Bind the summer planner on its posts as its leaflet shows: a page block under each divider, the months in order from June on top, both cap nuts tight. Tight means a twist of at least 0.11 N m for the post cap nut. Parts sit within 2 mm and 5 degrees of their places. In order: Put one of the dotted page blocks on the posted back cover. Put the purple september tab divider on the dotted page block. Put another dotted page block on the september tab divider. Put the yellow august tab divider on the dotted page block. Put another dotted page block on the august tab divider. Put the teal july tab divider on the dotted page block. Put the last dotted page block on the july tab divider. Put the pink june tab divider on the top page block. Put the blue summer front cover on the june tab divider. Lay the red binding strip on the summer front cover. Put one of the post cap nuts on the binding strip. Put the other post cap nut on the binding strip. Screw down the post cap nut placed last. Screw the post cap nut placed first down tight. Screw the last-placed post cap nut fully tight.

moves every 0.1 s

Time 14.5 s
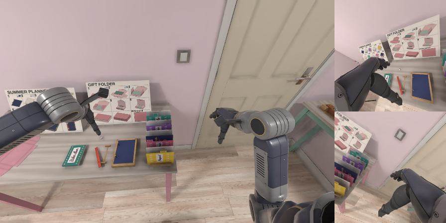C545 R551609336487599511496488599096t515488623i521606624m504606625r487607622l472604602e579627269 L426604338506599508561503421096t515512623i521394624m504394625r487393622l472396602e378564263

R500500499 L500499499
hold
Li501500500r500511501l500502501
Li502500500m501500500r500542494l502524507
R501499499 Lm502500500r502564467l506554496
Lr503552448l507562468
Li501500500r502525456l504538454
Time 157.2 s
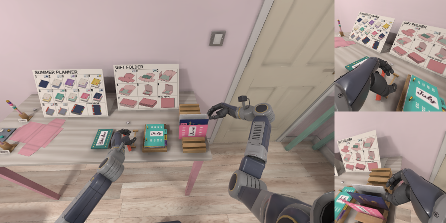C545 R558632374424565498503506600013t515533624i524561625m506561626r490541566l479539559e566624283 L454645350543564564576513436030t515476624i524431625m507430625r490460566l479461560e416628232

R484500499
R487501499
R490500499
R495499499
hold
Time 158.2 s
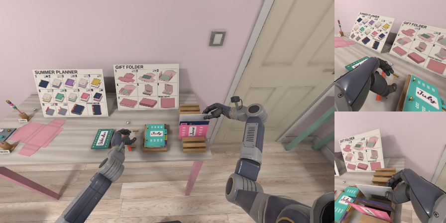C545 R552632374424565498503506600006t515536624i524557625m506556625r490541566l479539559e564625282 L455645350543564564576513436030t515476624i524431625m507430625r490460566l479461560e416628232

Rt500504500i500496500m500496500
Rt500504500i500496500m500495500
R499498499t500499500i500495500m500501500
R499496499t501512496i498495498m500495497r500500499l500501499
R500495499t503524489i497491495m499490493r500500497l501501498
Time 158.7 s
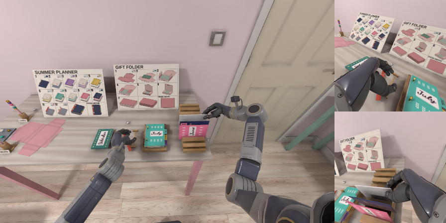C545 R552631374424565498503506600001t515537625i524553626m506554625r490541566l479539559e564625282 L454645350543564564576513436030t515476624i524431625m507430625r490460566l479461560e416628232

Rt504533483i496488493m499486491l501500497
Rt504531484i497487493m499486492r500500497l501501497
Rt504529486i497486494r500500497
Rl500500498
R500493500r500500497l500500498
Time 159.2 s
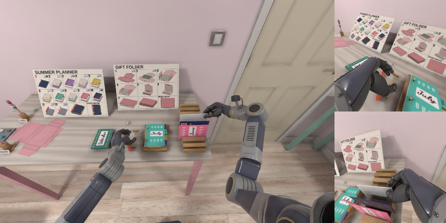C545 R552631374424565498503506600000t513540624i522553625m501553624r490541561l479540555e564625282 L455645350543564564576513436030t515476624i524431625m507430625r490460566l479461560e416628232

R500482500
R499468501i498485493r500501497l500501498
R499457503
R499451504
R499451504499501501500r499501498l500501498
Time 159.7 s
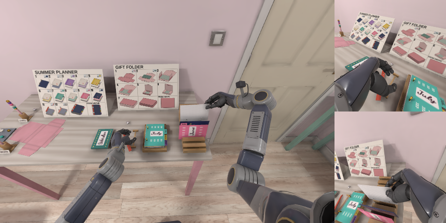C545 R552613376424565499503506600000t515540624i525553625m501552624r490542558l479541553e566619290 L454645350543564564576513436030t515476624i524431625m507430625r490460566l479461560e416628232

R494458500497503503500
R486471494494507507500
R481486490492511509500
R479499487492512510500
R479506486491512510500t503530485m504486493r500501499
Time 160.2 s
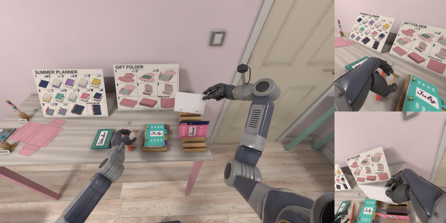C545 R544600373417555504517518597000t515540624i525553625m501552624r490542556l478542551e562619291 L455645350543564564576513436030t515476624i524431625m507430625r490460566l479461560e416628232

R479508486491512510500
R479508487491512510500
R479508487491512510500t502530485i495484492m504486492
R479508486491511510500
R478509485491511511500
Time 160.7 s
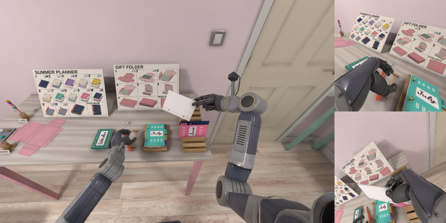C545 R532604367410541516533539586000t515540624i524553625m503552625r490543556l478542551e555627280 L455645350543564564576513436030t515476624i524431625m507430625r490460566l479461560e416628232

R478509486491512510500
R479508486491512510500m502487492
R479508486491512510500
R478508486491512510500
R478508485491512510500m503486492
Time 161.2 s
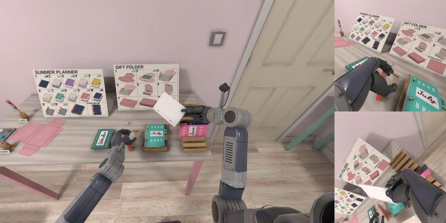C545 R520608360409527531541560568000t514540624i524553625m502552624r490543556l478542551e550632268 L455645351543564564576513436030t515476624i524431625m507430625r490460566l479461560e416628232

R478508485491512510500
R478508486491512511500
R478508486491512511500t501530485m500488494
R479508486491512510500
R479508486491512510500
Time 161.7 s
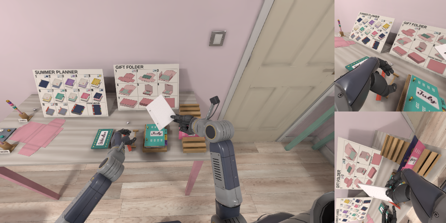C545 R508613353414517548541578546000t514540624i524553625m503553625r490543556l478542551e549634257 L455645351543564564576513436030t515476624i524431625m507430625r490460566l479461560e416628232

R479511487491512510500i495484492m502486492
R479513487491512510500
R481515487491512510500
R482519488491512510500
R485525490491511510500i492486493m500486493
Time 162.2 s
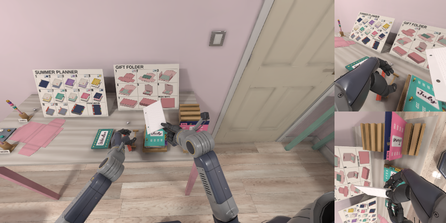C545 R497621347425512565533592522000t514539624i527550624m505553625r490543556l478542551e550635250 L455645351543564564576513436030t515476624i524431625m507430625r490460566l479461560e416628233

R490533493492511510500
R494537495493510508500
R498536497494508507500i496485492m501485491
R500528498496505505500
R501517498497503503500
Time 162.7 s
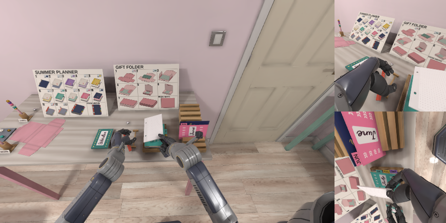C545 R494639346435510575522597506000t512540624i522551624m508553625r490543556l478542551e554635243 L455645351543564564576513436030t515476624i524431625m507430625r490460566l479461560e416628233

R501508498t505530485i498487494m498490495
hold
R500500500
Rt507529485m498487493
hold
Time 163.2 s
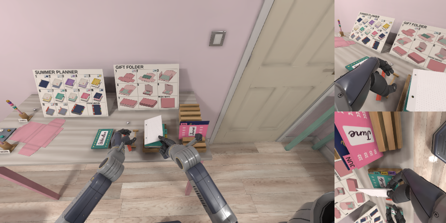C545 R494641346436511576521598504000t511540623i522551624m507555625r490543556l478542551e555635243 L455645351543564564576513436030t515476624i524431625m507430625r490460566l479461560e416628233

hold
hold
Rt508529486m497486493
R502499499
Rm498485492
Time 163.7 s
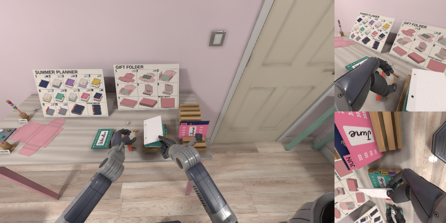C545 R494641346436511576521598504000t511540623i522552625m504554625r490543556l478542551e555635242 L455645351543564564576513436030t515476624i524431625m507430625r490460566l479461560e416628233

R501500499t509529486i498486493m501484491
hold
hold
R501502499498503503500
R501505499495505506500i497485493m500486493
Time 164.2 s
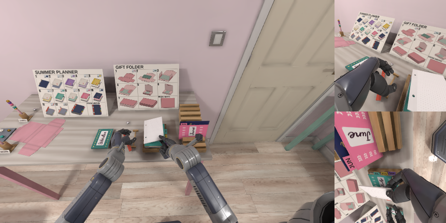C545 R494642346437511577520598502000t513540624i523552625m505553625r490543556l478542551e555635242 L455645351543564564576513436030t515476624i524431625m507430625r490460566l479461560e416628233

R501506499495505507500
R502505499496505506500
R502503499497503504500t506530485i494485492m500486492
R501501499498502502500
hold
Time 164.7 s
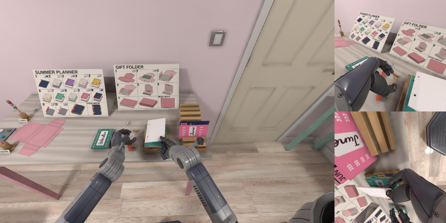C545 R495644346442511580511599494000t514540624i526551624m508554625r490543556l478542551e555635242 L455645351543564564576513436030t515476624i524431625m507430625r490460566l479461560e416628233

Ri494485492m497488493
hold
Rt507531484
Rt508530485i497486494m498486493
hold
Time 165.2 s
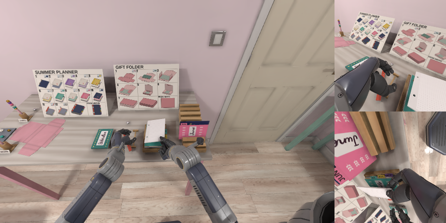C545 R495645346442511581511599494000t514540624i521552624m508554625r490543556l478542551e555635242 L455645351543564564576513436030t515476624i524431625m507430625r490460566l479461560e416628233

Ri499487494m497487493
hold
hold
R500499499500498501500
R500499499501497501500
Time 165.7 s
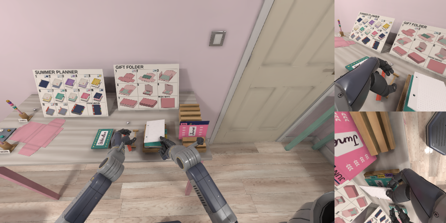C545 R495644346441511580510599494000t514540624i521553625m507554625r490543556l478542551e555635242 L455645351543564564576513436030t515476624i524431625m507430625r490460566l479461560e416628233

R501499499501497501500m498486492
R500499499500497500500
R500499499500498500500
hold
hold
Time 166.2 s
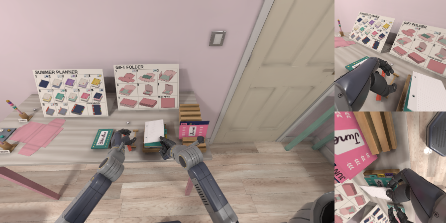C545 R495644346438511577510599495000t514540624i521553625m507553625r490543556l478542551e555635242 L455645351543564564576513436030t515476624i524431625m507430625r490460566l479461560e416628233

hold
hold
R500501499502502499500
R500501499504503498500
R500501498504502498500
R500502498503500498500
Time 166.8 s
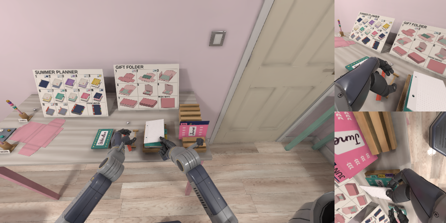C545 R495645346440509580513599499000t514540624i521553625m507553625r490543556l478542551e556635241 L455645351543564564576513436030t515476624i524431625m507430625r490460566l479461560e416628233

R500503499502500499500
R500503499
R500503499501500499500
R500503499501500498500
R500502499500500498500
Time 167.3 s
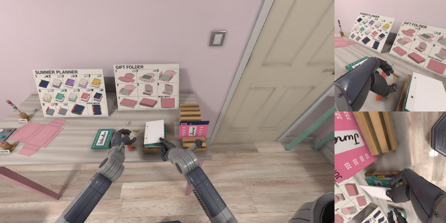C545 R494647346440509580515599501000t514540624i521553625m507553625r490543556l478542551e556635240 L455645351543564564576513436030t515476624i524431625m507430625r490460566l479461560e416628233

R500502499498500498500
hold
hold
hold
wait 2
R500500500501499497500
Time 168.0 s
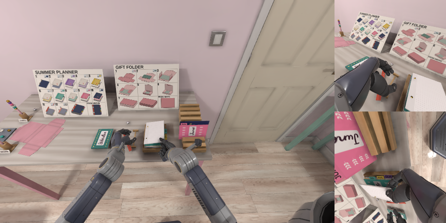C545 R494647346440511580517599499000t514540624i521553625m507553625r490543556l478542551e556635241 L455645351543564564576513436030t515476624i524431625m507430625r490460566l479461560e416628233

R500499500502499494500
R499499500501500493500
R499499500501500494500
hold
R500499499500500499500
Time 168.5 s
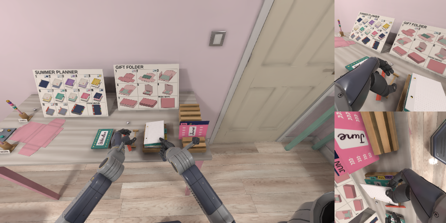C545 R494647346441515579526596501000t515540624i522554625m507552625r490543556l478542551e555635243 L455645351543564564576513436030t515476624i524431625m507430625r490460566l479461560e416628233

hold
hold
hold
R500498500495501495500t503516494i500492497m499493496
R499496500489503491500t501500500i500499500m500499500e480499523
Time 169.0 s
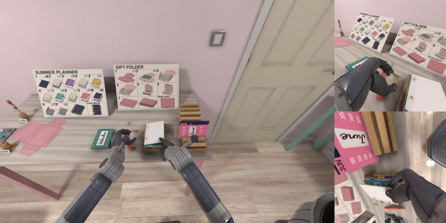C545 R494647346443523579532595495000t515539624i522554625m507553625r490543556l478542551e553635245 L455645351543564564576513436030t515476624i524431625m507430625r490460566l479461560e416628233

R499497499486504489500t500499500i500502500m500501500e475498526
R500499497486504489500t500497500i499503500m500503500
R503499496487504490500t500497499i500504499m500504499
R505500493489503492500i499503500
R508500489493502494500
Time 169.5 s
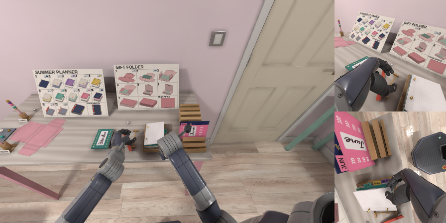C545 R496648343455550574547584471008t515535623i521559625m507557625r490543556l478542551e543634257 L455645351543564564576513436030t515476624i524431625m507430625r490460566l479461560e416628232

R512497486496500496500t500499500
R514484488501494496500
R515470492506488495500i501499500m500501501r500499502l500499501
R515464494508485494500t500500501r500498504l500499504
R516464495509485493500i502500500r500498507l500499503
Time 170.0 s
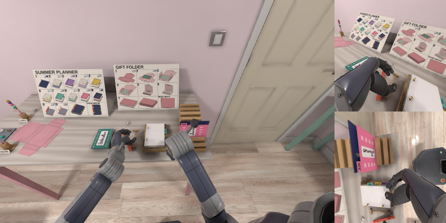C545 R503635338447550569559580487009t515535624i522559625m507559625r490541558l478541553e545634255 L455645351543564564576513436030t515476624i524431625m507430625r490460566l479461560e416628233

R517468497509485494500t500500501m499501500l501499505
R518472498509484494500l500500503
R521477500508484494500r500500502l500500503
R524482502508485494500r500500502l500500502
R526486505509485494500r500500502
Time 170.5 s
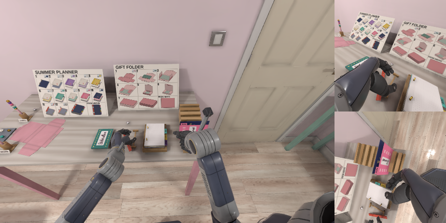C545 R514622338434547558567572518010t515535625i523559625m506559625r490541564l478540558e547635254 L455645351543564564576513436030t515476624i524431625m507430625r490460566l479461560e416628233

R527490506509484494500i501500500r500500502
R528494507509484494500l501500501
R530496508509485494500
R531498509508485494500
R531499510508485493500l500499501
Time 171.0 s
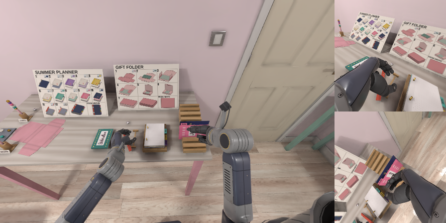C545 R530619343423547544564559549010t515535625i524559625m506559625r490541566l479540559e550635251 L455645351543564564576513436030t515476624i524431625m507430625r490460566l479461560e416628233

R531499511509484493500
R531499510509484494500
R531499510509485494500
R531499510509485493500
R530499510509484493500
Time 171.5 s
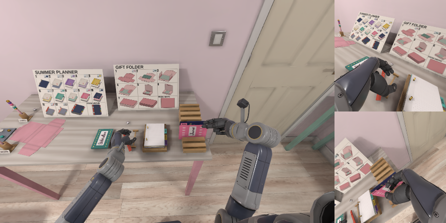C545 R547619348418550528551542575010t515535625i524559625m506559625r490541566l478539560e550634258 L455645351543564564576513436030t515476624i524431625m507430625r490460566l479461560e416628233

R530500510508484494500
R529501510508485494500
R527503510509485494500
R523506510509484493500
R518509510508485493500
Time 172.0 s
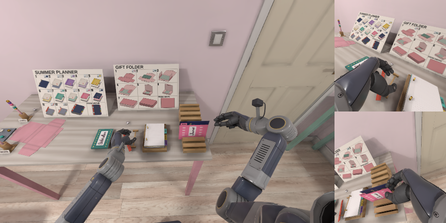C545 R561622354418557512529523593010t515535625i524559625m506559625r490541566l478539560e555631272 L454645351543564564576513436030t515476624i524431625m507430625r490460566l479461560e416628232

R511515511508485494500
R505522511509485494500
R498525511508486494500
R494525509507488494500
R495518506505492496500
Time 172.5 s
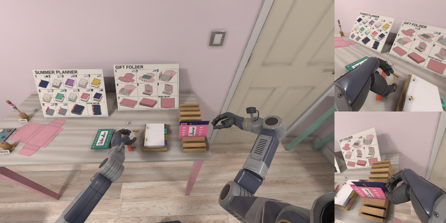C545 R562633359423563500507509599010t515535625i524559625m506559625r490541566l478539560e558628276 L454645351543564564576513436030t515476624i524431625m507430625r490460566l479461560e416628232

R497510502503496498500
R499504500
hold
hold
hold
hold
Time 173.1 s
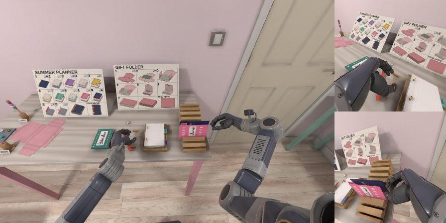C545 R561636360424565499503506600010t515535625i524559625m506559625r490541566l478539560e558629276 L454645351543564564576513436030t515476624i524431625m507430625r490460566l479461560e416628232

R491499499
R483499499499500499500
R481499499
R484500498
R487501498
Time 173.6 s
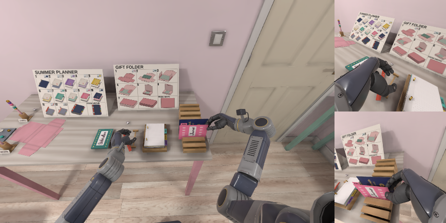C545 R554636360424566498504507600009t515535625i524558625m506559625r490541566l478539560e556630274 L455645351543564564576513436030t515476624i524431625m507430625r490460566l479461560e416628232

R489500499
R493500499i500502500
hold
hold
Ri500502501m501501501
Rt500505500i500498501m501497501
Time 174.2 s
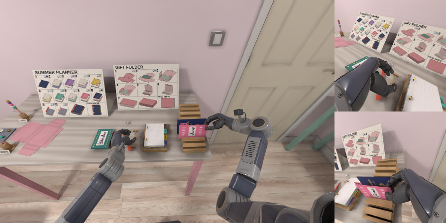C545 R552636360424565499504507600009t515535625i524558625m506559625r490541566l478539560e555630272 L454645351543564564576513436030t515476624i524431625m507430625r490460566l479461560e416628233

R497500500t500506500i500497501m500496501
Rt500506500i500494500m500494500
Rt500505499i500493499m500494499
Rt500505499i499497499m500498499
R501497499t502516494i498494497m499494496r500500498l501500498
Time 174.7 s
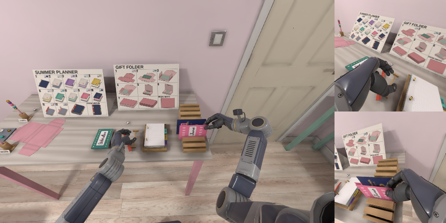C545 R551636360424565498503507600000t515540625i524553626m507553626r490541566l478539560e555630272 L455645351543564564576513436030t515476624i524431625m507430625r490460566l479461560e416628232

R501495499t503527487i497489495m498489493r500500497
R500496500t504531484i497486493m499486491l501501497
Rt504529485r500500497
Ri496485493m502485492r500500497l501500498
Rl500500498
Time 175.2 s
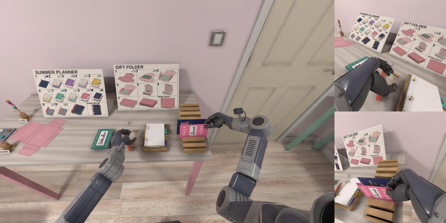C545 R551635360424565498503507600000t514543624i521553625m502553625r490540561l479540556e555630273 L455645351543564564576513436030t515476624i524431625m507430625r490460566l479461560e416628232

Rt505529485r500500497l500500498
R500492499
R500480500m502485491r500501497l500501498
R500467502
R500456503e501488524
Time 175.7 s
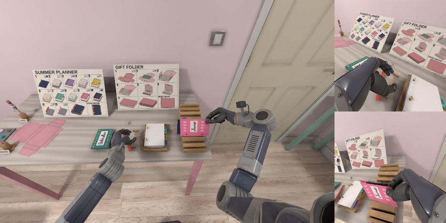C545 R551625361424565498504507600000t515543624i518554625m504551624r490541558l478541553e556629276 L454645351543564564576513436030t515476624i524431625m507430625r490460566l479461560e416628232

R500451504t503528485i501483492m501487493r500501498l500501498
R498450504500501501500
R493459502497504504500
R485473498493508507500t501528486i503481492m501489494r499501499
R480488494491511508500
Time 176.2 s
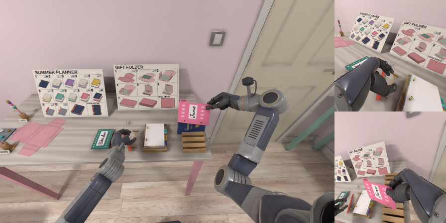C545 R546604362420560501512514598000t516543624i521554625m506551624r490542556l478542551e555622288 L454645350543564564576513436030t515476624i524431625m507430625r490460566l479461560e416628232

R479499492491513509500
R480504492491513510500t498529485i497485493r500501500
R480506492491512510500i496487494
R479507492490512509500
R479508492490513509500
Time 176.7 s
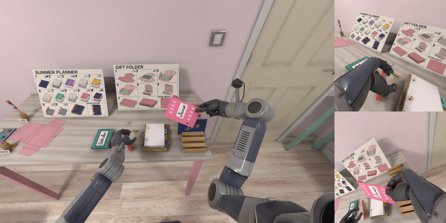C545 R535606359412546512531536588000t516542624i522553625m508552625r490543556l478542551e549627279 L455645351543564564576513436030t515476624i524431625m507430625r490460566l479461560e416628232

R479507491491513509500
R480507491491513509500
R480507491491512510500
R479507491491512510500
R479507491490513509500
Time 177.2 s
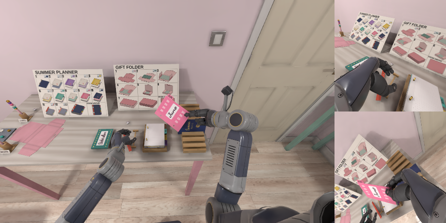C545 R523610355410534527542557571000t516542624i522553625m508552625r490543556l478542551e545632267 L455645351543564564576513436030t515476624i524431625m507430625r490460566l479461560e416628232

R479507492490513509500t497529484m497487492
R478506492491512510500
R478506491491512510500
R479507491490513509500
R479506491490513509500
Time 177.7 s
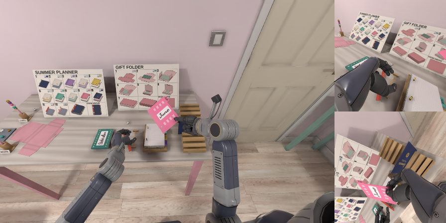C545 R511614351413525544545575547000t516542624i522553625m508552625r490543556l478542551e544634259 L455645351543564564576513436030t515476624i524431625m507430625r490460566l479461560e416628233

R479507491490513509500
R479508492491513510500
R480510492491512510500
R480512491490512509500
R481514492490513509500
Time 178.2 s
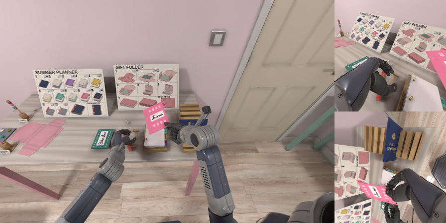C545 R500619348422520560539589522000t516542624i522553625m508552625r490543556l478542551e544634254 L455645351543564564576513436030t515476624i524431625m507430625r490460566l479461560e416628233

R482518493491513509500t496529485
R486525494491512509500
R490532495491512509500
R495536496492510508500
R498536497494508506500
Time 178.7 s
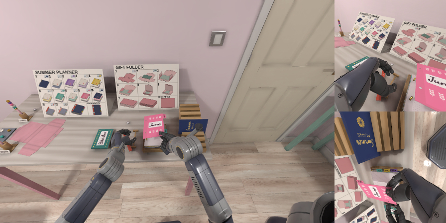C545 R494636346434519573527596499000t516542624i522553625m508552625r490543556l478542551e548635248 L455645351543564564576513436030t515476624i524431625m507430625r490460566l479461560e416628233

R500528498496506504500
R501516499498503503500
R501507499499501502500
hold
hold
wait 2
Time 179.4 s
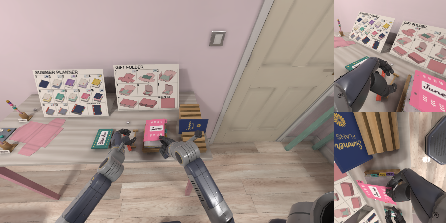C545 R494642346436519575523597495000t516542624i522553625m508552625r490543556l478542551e551635245 L455645351543564564576513436030t515476624i524431625m507430625r490460566l479461560e416628233

Rt496529485i499487494m497486491
hold
R500502499502500497500
R499505499504499494500i498490496m500487493
R499505498504499495500
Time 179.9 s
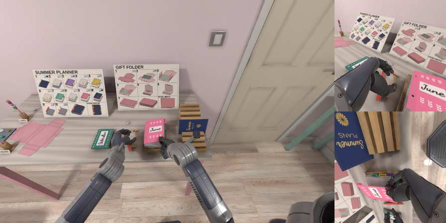C545 R494644346437520575528596499000t514542624i525553625m505553625r490543556l478542551e551635245 L455645351543564564576513436030t515476624i524431625m507430625r490460566l479461560e416628233

R500503498502499497500
R500502499501499498500
Ri497491496m499485491
hold
hold
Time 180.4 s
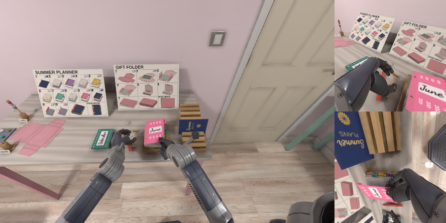C545 R494645346437520575530595500000t514543624i525553625m505553625r490543556l478542551e552635245 L455645351543564564576513436030t515476624i524431625m507430625r490460566l479461560e416628233

hold
R502500499496501505500i497489495m501486492
R503502499493502509500
R502503500495501506500
R501504500498500500500t501528486i496490496m504488493
